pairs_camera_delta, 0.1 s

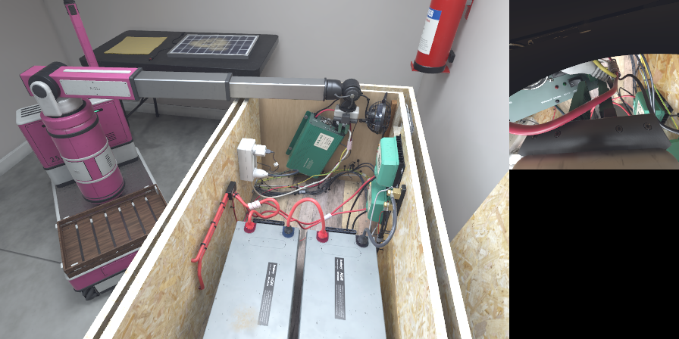R 380 -174 1391, 2 74 67, 96 17 -21, 16. Camera 1138, -5 -76 -64

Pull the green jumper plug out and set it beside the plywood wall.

position x=+0 y=+3 z=-7 rotation rx=+0.1 ry=-3.7 rz=-4.2 grip=+1
